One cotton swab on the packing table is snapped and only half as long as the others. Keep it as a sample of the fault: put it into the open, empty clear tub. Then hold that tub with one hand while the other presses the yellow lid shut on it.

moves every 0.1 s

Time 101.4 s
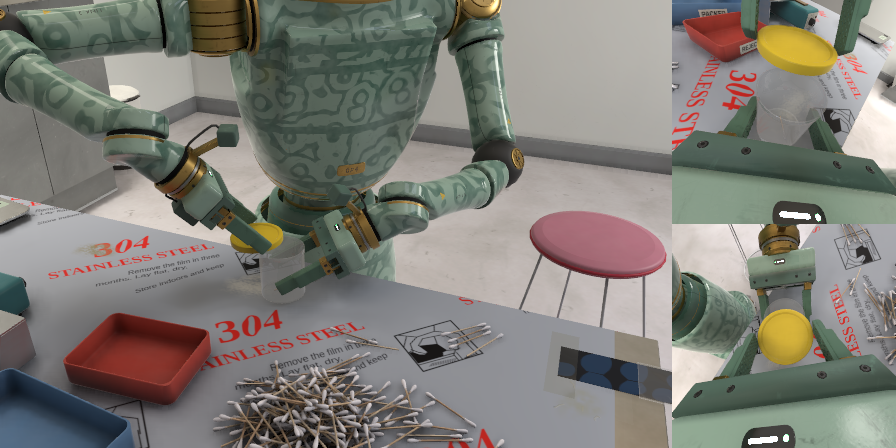C528 R468601437564573524536500407076e375539462 L470621439411542480478500598066e568601503

R517508506504500489500
R515507505503500492500
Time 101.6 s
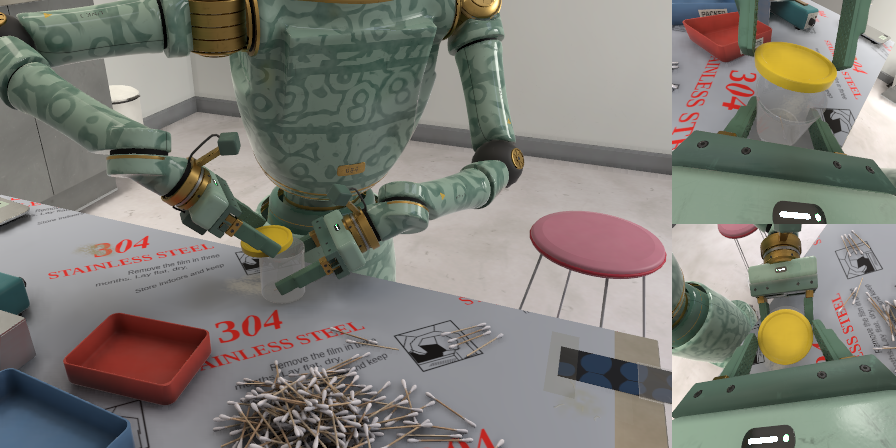C528 R471603438570567527536500407076e376540460 L470621439411542480478500598066e568601503

R511506504
R508503504
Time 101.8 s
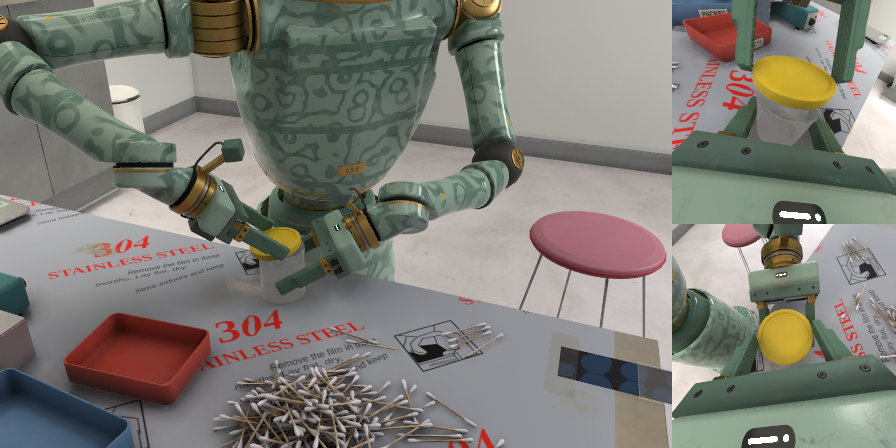C528 R474605439572564527536500407076e377541458 L470621439411542480478500598066e568601503

R507501504
R505501502499500503500
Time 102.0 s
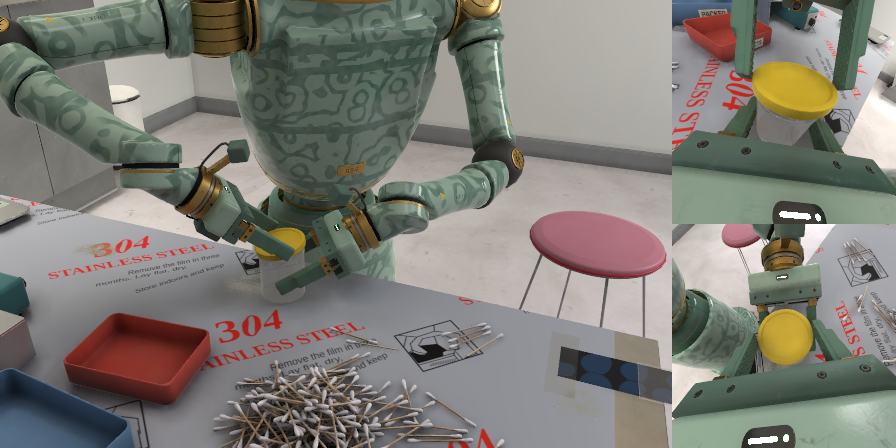C528 R475605439571564527536500407076e378541457 L471621439411542480478500598066e568601503

R503501502498500505500
R502501501498500506500
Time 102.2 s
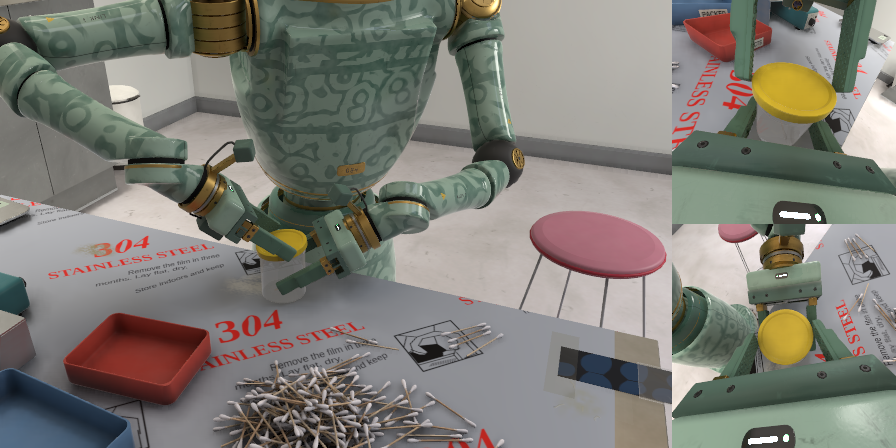C528 R476606439569568526536500407076e378541456 L471621439411542480478500598066e568601503

R502502501498500506500
R501502501498500506500
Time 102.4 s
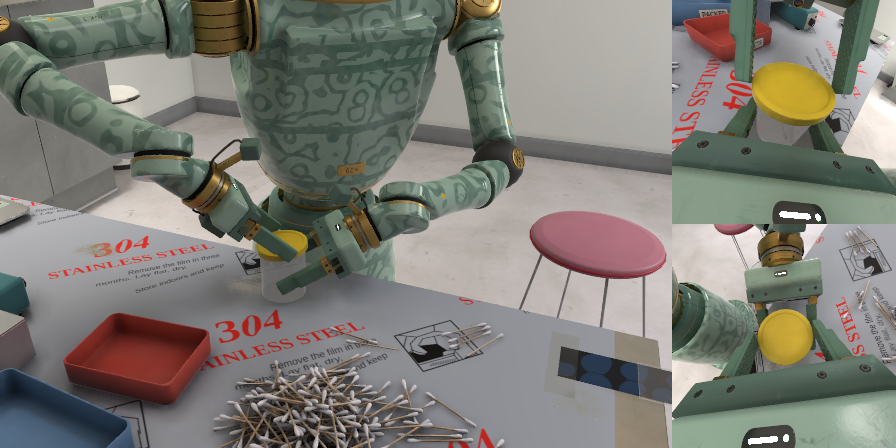C528 R476606440566571525536500407076e379541455 L471621439411542480478500598066e568601503

R500502501497500506500
R500502500498500505500
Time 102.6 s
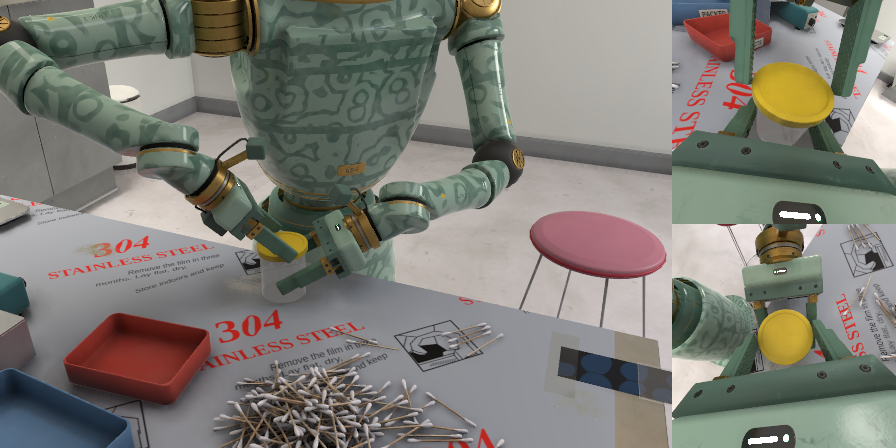C528 R476606440562575523536500407076e380541455 L471621439411542480478500598066e568601503

R500501500499500503500
R500501500
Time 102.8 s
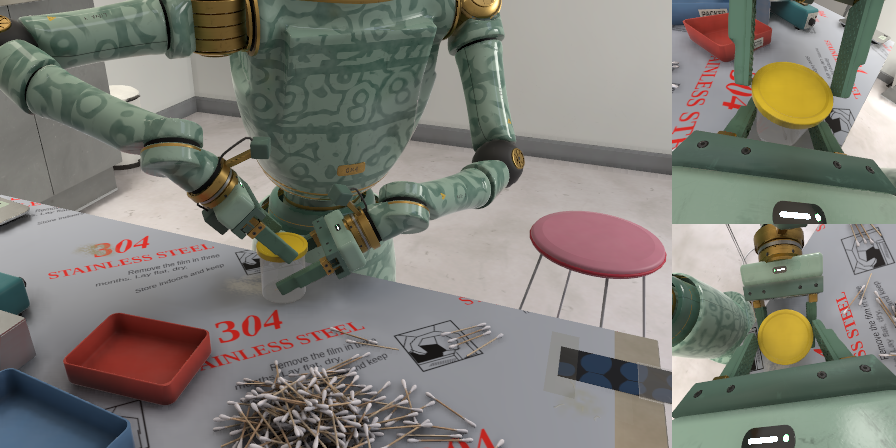C528 R476607440561576523536500407076e380541454 L471621439411542480478500598066e568601503

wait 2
R499502500500500501504
R499503500
R500505500
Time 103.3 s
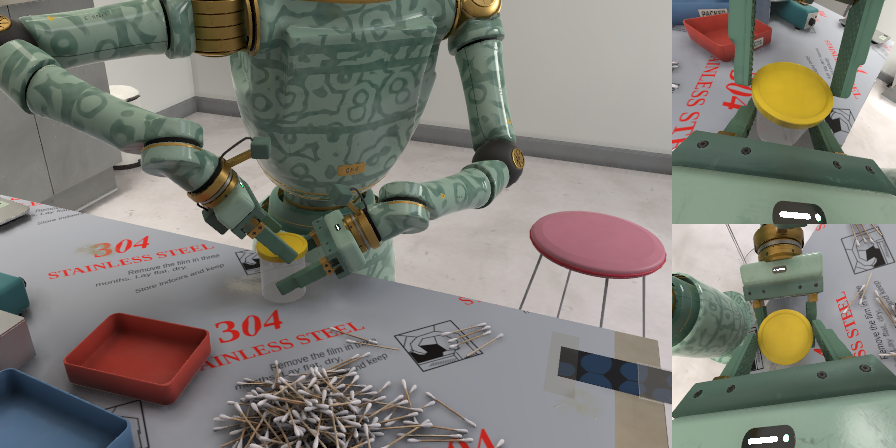C528 R476607439560576523536500407076e380541454 L471621439411542480478500598066e568601503

R500506501499500500492
R500508501
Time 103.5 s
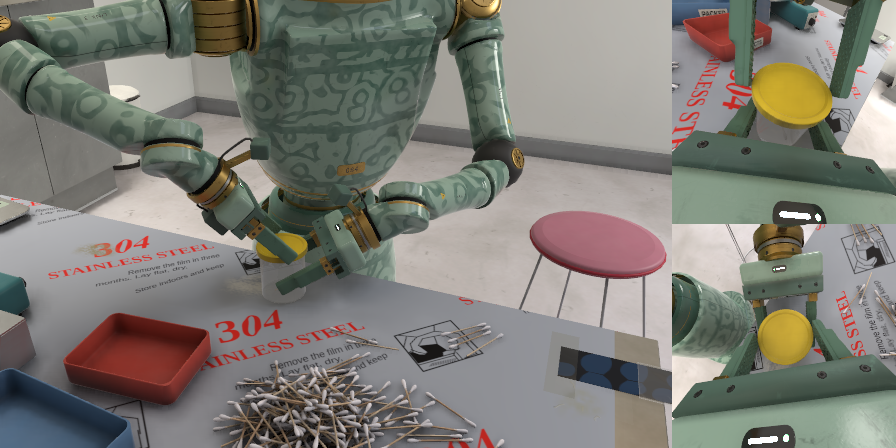C528 R476607439561576523535500406076e380541454 L471621439411542480478500598066e568601503

R500509501500500501500
R500510501
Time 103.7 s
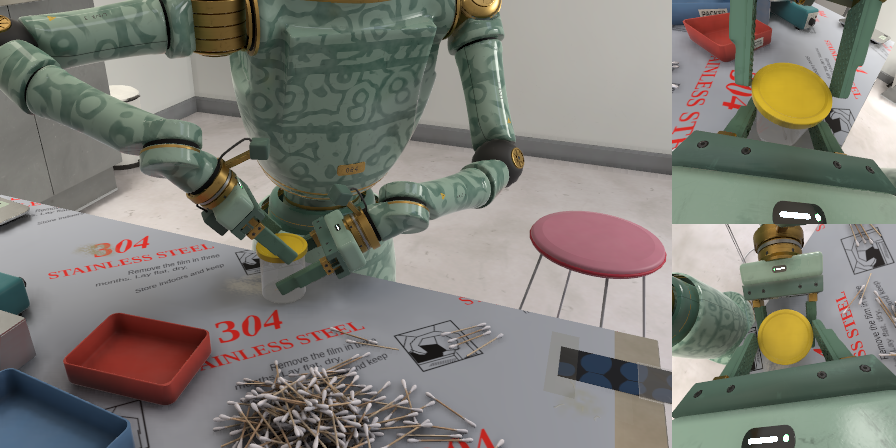C528 R476607439561576523535500407076e380541454 L471621439411542480478500598066e568601503

hold
R500511501
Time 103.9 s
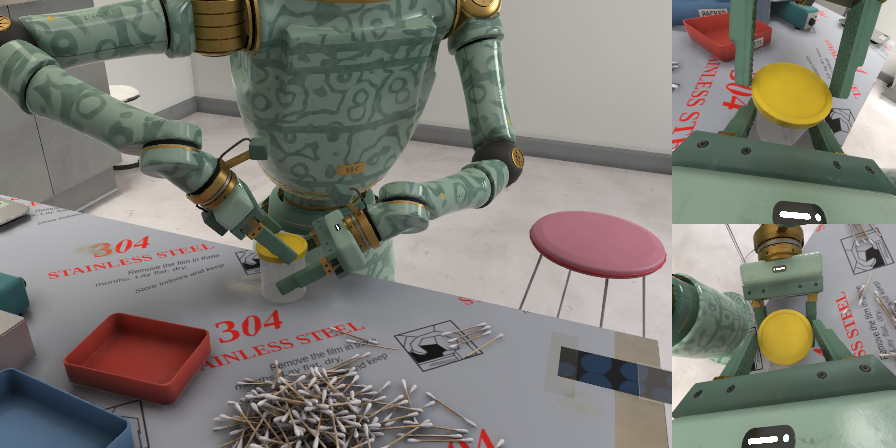C528 R476607439561576523535499407076e380541454 L471621439411542480478500598066e568601503

hold
hold
R500508501
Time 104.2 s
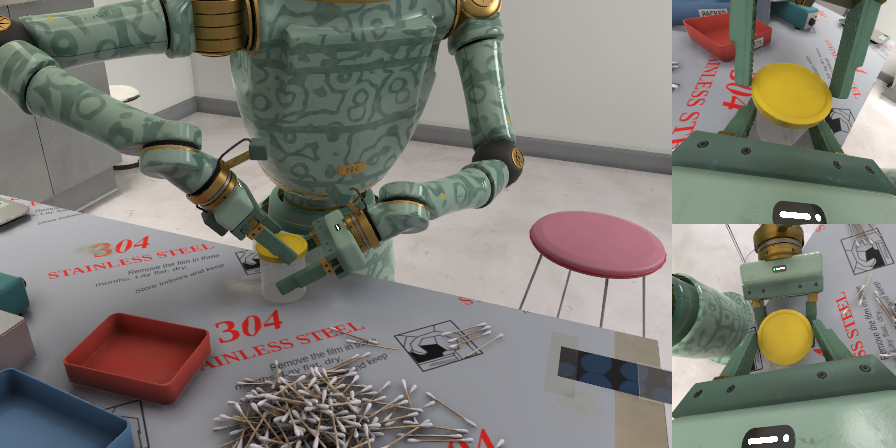C528 R476607439561576523536499407076e380541454 L471621439411542480478500598066e568601503

R500506501
R500503501
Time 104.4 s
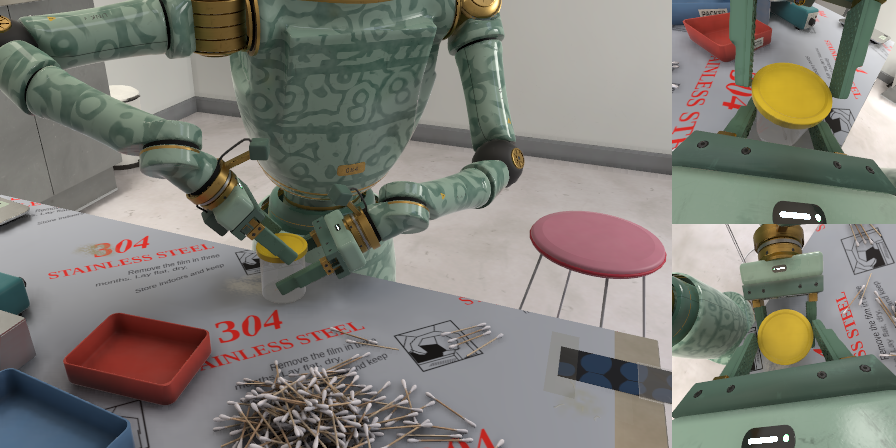C528 R476607439561576523536499407076e380541454 L471621439411542480478500598066e568601503

R500499501
R500497501
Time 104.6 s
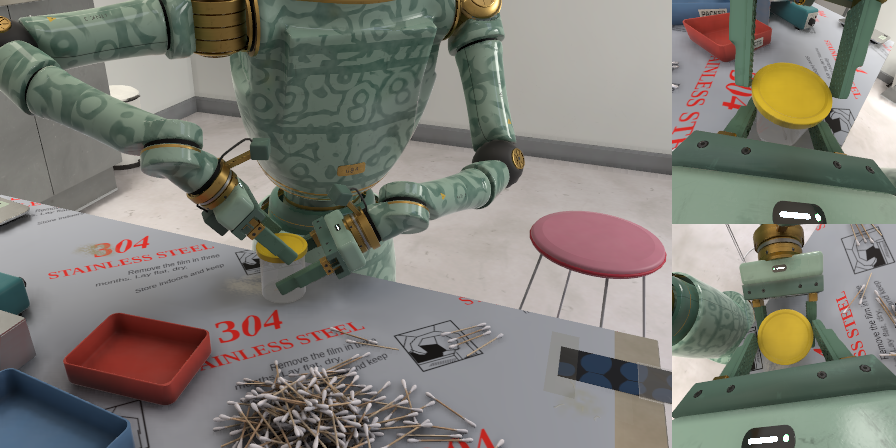C528 R476607439561576523536500407076e380541454 L471621439411542480478500598066e568601503

R500496500
R501496501
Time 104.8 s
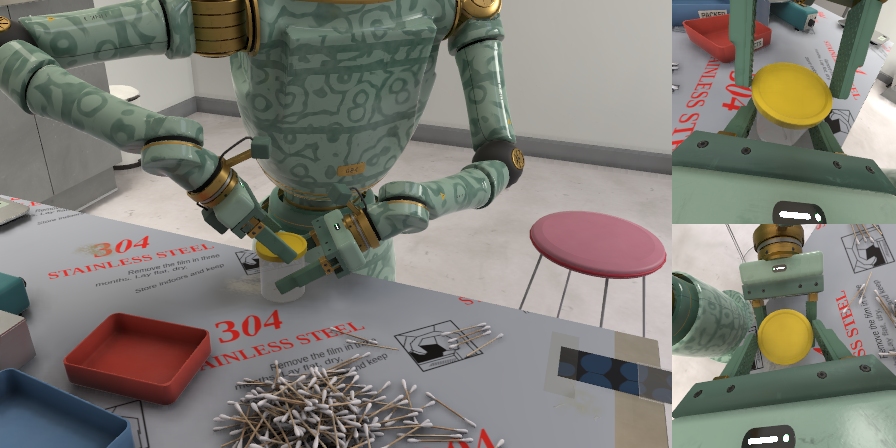C528 R476607439560577523536500407076e380541454 L470621439411542480478500598066e568601503

hold
hold
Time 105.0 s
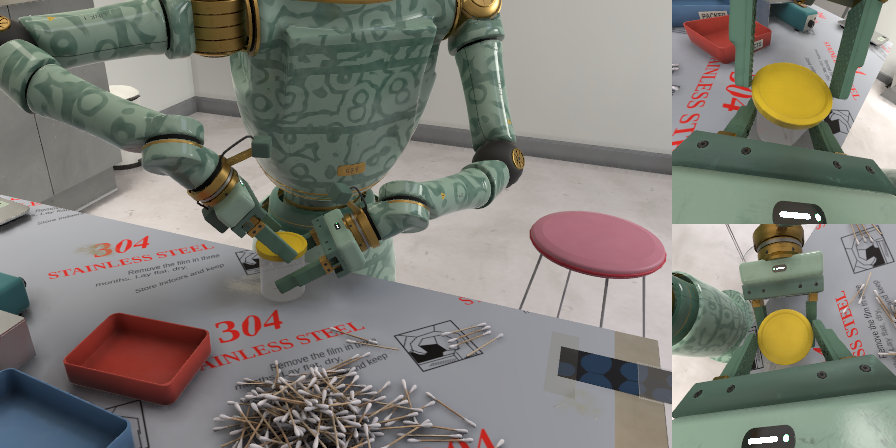C528 R476606439560577522535500407076e380541454 L470620439411541480478500598066e568601503

R500498501
R500498501500500499510
R500501501
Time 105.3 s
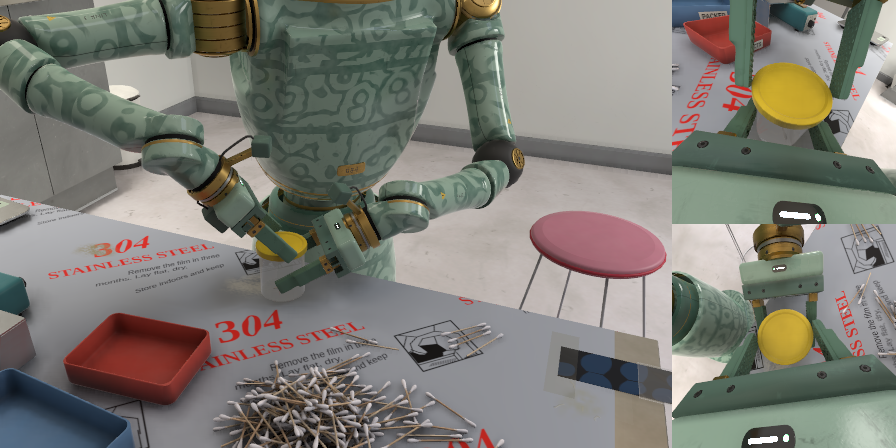C528 R476606440560577522535499407086e380541454 L470621439411542480478500598066e568601503

R500503500 L500502501500500499523
R498500500
